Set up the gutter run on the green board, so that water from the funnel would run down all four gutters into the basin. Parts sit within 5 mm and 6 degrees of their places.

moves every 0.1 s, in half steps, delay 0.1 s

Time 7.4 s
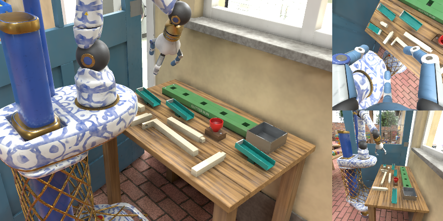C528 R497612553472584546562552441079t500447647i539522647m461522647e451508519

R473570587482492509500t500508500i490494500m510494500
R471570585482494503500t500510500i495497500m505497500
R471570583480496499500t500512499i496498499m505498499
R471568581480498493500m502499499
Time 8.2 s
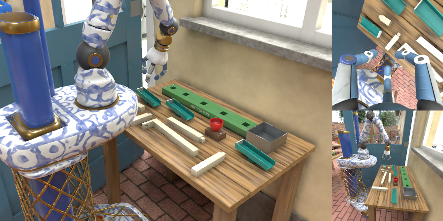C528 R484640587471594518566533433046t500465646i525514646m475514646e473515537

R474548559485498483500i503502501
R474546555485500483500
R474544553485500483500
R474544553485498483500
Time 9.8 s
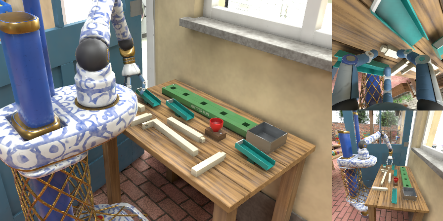C528 R463679625516595473570470435050t500467647i528516647m472516647e442554594

R500500500
hold
hold
hold
R498520492502500502500
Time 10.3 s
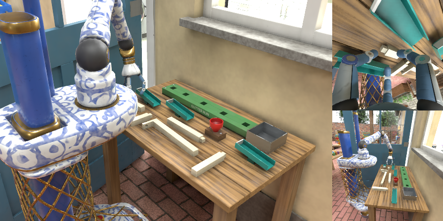C528 R463679625516595474570471435050t500467647i528516647m472516647e442553594

R499540486
R501548484e512526512
R503542486e514524511
R504536488e510522508
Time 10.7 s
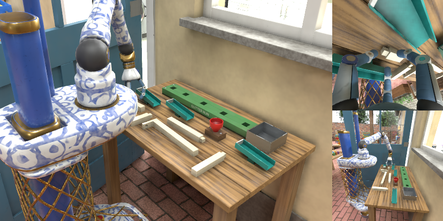C528 R462686623515596474570472435050t500467647i528516647m472516647e444558596

R504532492e504522508
R504518496e502512504
R502506498e500504502
Re500500500
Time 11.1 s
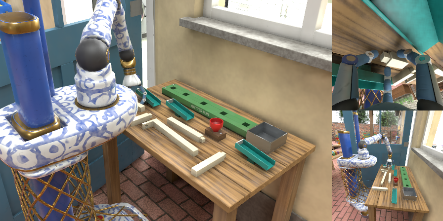C528 R463691621515596475570472435049t500468646i528516647m472516647e444561597

Rt500502501i498499500m503498500
Rt500504501i496497500m505497500
Ri496497500
Rt500505500i496498500m505497500
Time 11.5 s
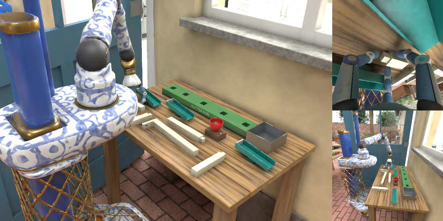C528 R463691621514596475570472435043t500471647i526515647m475515647e444561597

Rt500505500i495498500m505497500
Rt500505500i495498500m505497500
Rt500505500i496497500m505497500
Rt500501499i499499499m502499499
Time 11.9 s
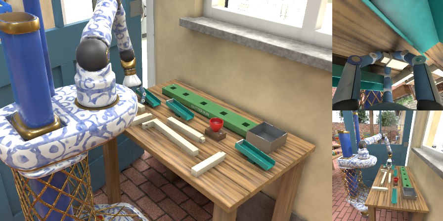C528 R463692621515596475570472435032t500476647i522513647m480512647e444561597

Rt500503498i494497497m506497497
Rt500506497i490495495m510495495
R500498500t500507497i489495495m510495495
R500486500i490495496
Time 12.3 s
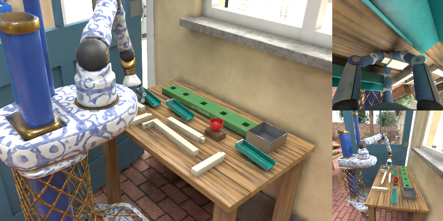C528 R463692621515596475570472435029t500478646i521511646m481510646e444561597

R500472500t500506498
R500462500
R500456500
R500456498500500502500i490496496
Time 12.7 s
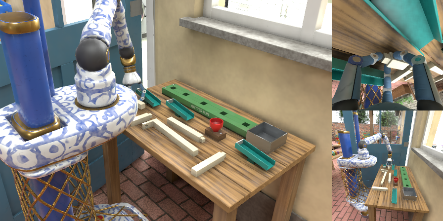C528 R463686621515596475570472435028t500479646i521511646m481510646e444555594

R500460498
R500476500
R500490500
hold
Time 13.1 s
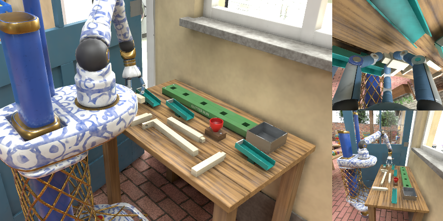C528 R463679621514596475571473435028t500479646i521511646m481510646e444551592

Ri489496496m510497496
hold
hold
R518490495494486500500
R541480486490470500500
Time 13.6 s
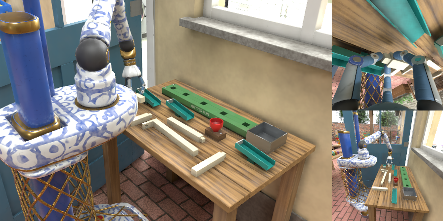C528 R463679621514596475571472435028t500479645i521512646m481510646e445551592

R567472477486456497500
R585468469484448497500
R599466466480444499500
R603468464476442499500
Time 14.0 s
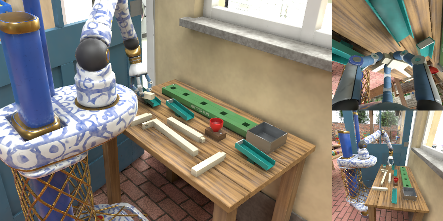C528 R479673616524593472587466465028t500479645i521512646m481510646e450547589

R603470464474442499500
R601474464472442499500t500504499m510498497
R599476466468442501500
R597478468464440503500
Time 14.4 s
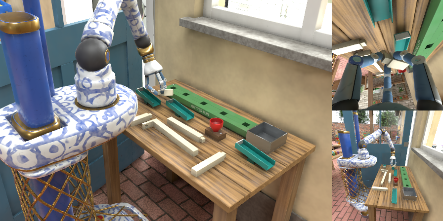C528 R498668609536588468593464504028t500479646i521512646m481510646e455545587

R591480469458440504500m511497496
R589482469454442506500
R587486469452444508500
R585488469449446512500i489496496
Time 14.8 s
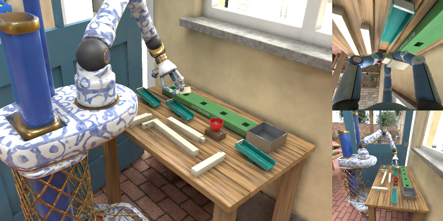C528 R518663602548579462582476552028t500479646i521512646m482511646e462547587

R583492467445450514500
R585494467443452516500
R585498465441456518500i488497496
R585500463441458520500
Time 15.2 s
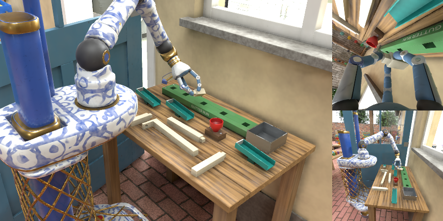C528 R539661594557566452554514583028t500479646i521512646m482511646e473555587

R588504461441462522500
R592506459441464524500
R594510456441468526500
R594512454441470526500
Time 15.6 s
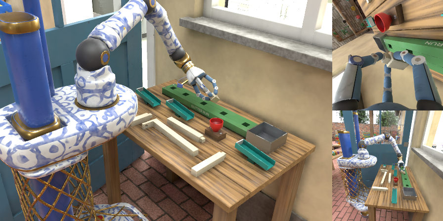C528 R558662586561553442525556579028t500479646i521512646m482511646e484566586

R594516454443474526500m511498496
R592518453443476526500
R590522453445478526500
R582524455447480526500
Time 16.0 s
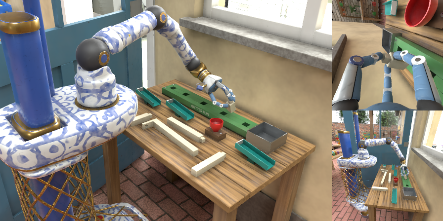C528 R577665575563540434499586550028t500479646i521512646m482511646e494582583

R563524466455484522500t500503499
R541522478465488519500
R520514491480492509500
hold
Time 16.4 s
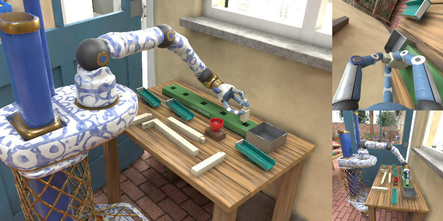C528 R589669569565529430481596522028t500479646i521512646m482511646e499596579

R500500502500498500500
hold
hold
hold
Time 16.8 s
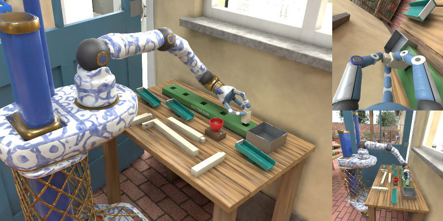C528 R589670569566529430480596521028t500479646i521512646m482511646e499596579

hold
R502506500
R506512500
R506518500500500498500t500502499
R504518502
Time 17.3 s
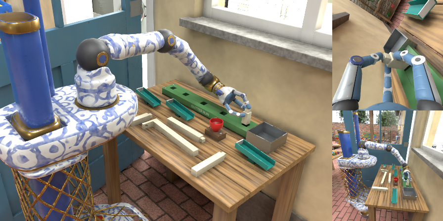C528 R590672569566529430481596521028t500479646i521512646m482511646e499599579

R500516500
R500514500
hold
hold
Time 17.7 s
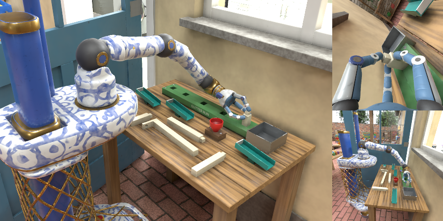C528 R590675569566528430481596521028t500479646i521512646m482511646e499602578

Ri488497496
hold
Ri488497495
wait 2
R500512500
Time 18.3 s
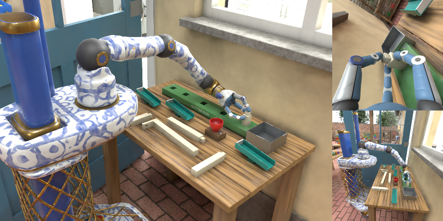C528 R590675569566528430481596521028t500479646i521512646m482511646e499602578

R500524500
R500530500
R498526498t500502499i491498497m508498497
R498516498t500501500i497499499m503499499
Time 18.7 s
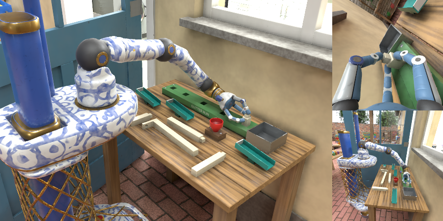C528 R590679569566528430481596521028t500479646i521512646m482511646e499608577

R500504500t500499500i501500500m499500500
Rt500499500i501501500m499501500
Rt500498500i501501500m499502500
Rt500497500i502502500m498502500
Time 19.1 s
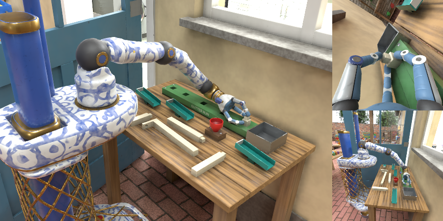C528 R590681569566528430481596521032t500477646i523513646m480512647e499609577

Rt500494500i504503500m495504500
Rm495503500
Rt500496500i502501500
hold
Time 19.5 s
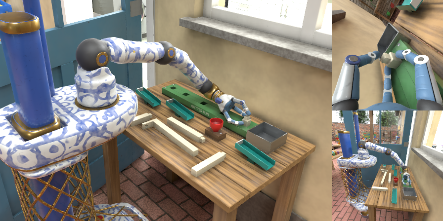C528 R590681569566528430481596521043t500471646i526515646m475515647e499609577

hold
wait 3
R489498516
R475496531
R462492541502500502500
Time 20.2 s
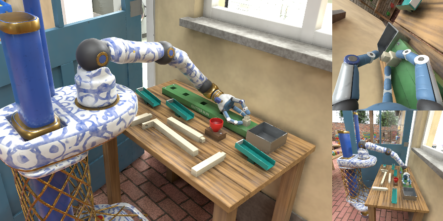C528 R589680571566528430481596521043t500471646i526515646m474515647e499609577

R458488542508502500500t500496500i503502500m497501500
R451480534526508493500t500495500i504502500m496502500e489432524
R443472526543516486500
R437466520557524480500
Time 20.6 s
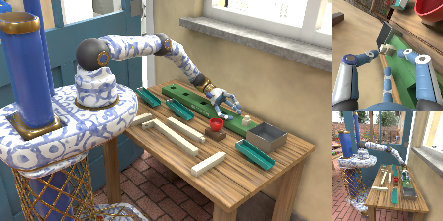C528 R578677579564537433487592538051t500466646i529517646m471517647e495596583

R433466517565530474500
R433468515569536473500
R435470514569542473500
R438474510567546475500
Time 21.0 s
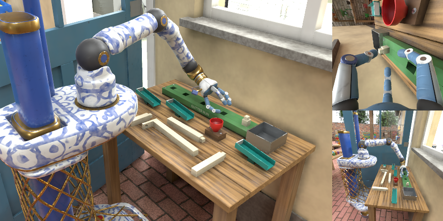C528 R564671583558556440516564575053t500466646i530517646m470517647e490573584

R440478508565548478500
R440480508563552480500
R440482508561558482500
R440486506557562484500
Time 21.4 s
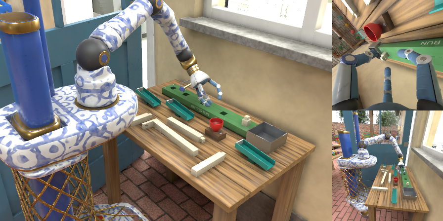C528 R551667586547573450552522582053t500466646i530517646m470517647e485557581

R440490504554562488500
R438494504550566492500
R434496503546570494500
R432500503540572498500
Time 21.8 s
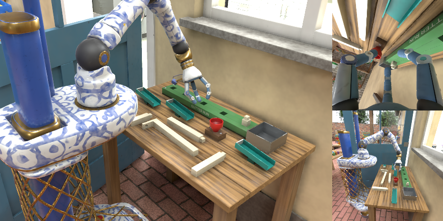C528 R537666587533586460585492552053t500466646i530517646m470517647e482547577

R426504503536572501500
R422508503532572505500
R416512503528574507500
R410516503522574509500e507486480
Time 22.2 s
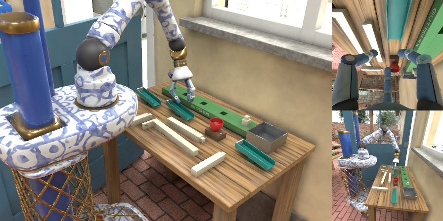C528 R523667588515594468599486508053t500466646i530517646m470517647e481542574

R406520504516572513500
R402522502511572514500
R400526502507570516500
R400530502503566518500
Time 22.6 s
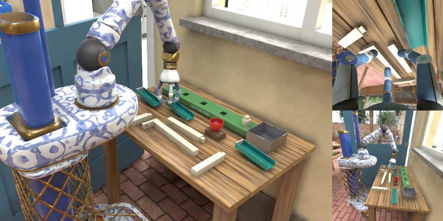C528 R500672589490597477588497452053t500466646i530517646m470517647e481540571

R406532500501564518500
R424532499501552516500
R446528498501538514500
R472516499502522510500
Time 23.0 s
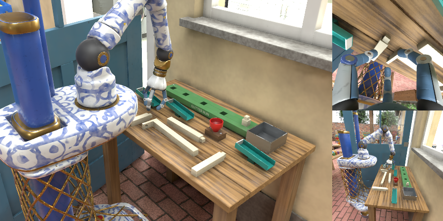C528 R483679589473595485564506424053t500466646i530517646m470517647e485543572

R490506500
hold
R500500500
hold
hold
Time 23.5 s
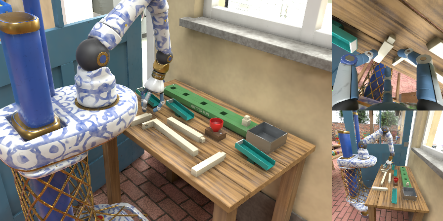C528 R482679589470594486561508421053t500466646i530517646m470517647e486544571

hold
R492520496
R484538493
R484544493
R486538493
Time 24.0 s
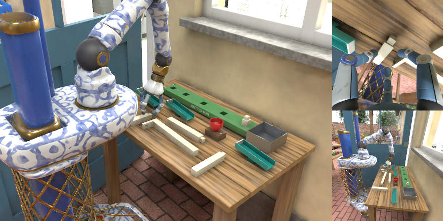C528 R480684589470594486561508421053t500466646i530517646m470517647e488549574

R488534494
R490528494
R494518496
hold
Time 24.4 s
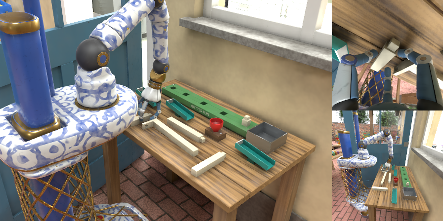C528 R478691588470594486561508421053t500466646i530517646m470517647e489553576

hold
R500502500t500502501i499500501m503498500
Rt500504501i497499501m505497500
Rt500504500i497498501
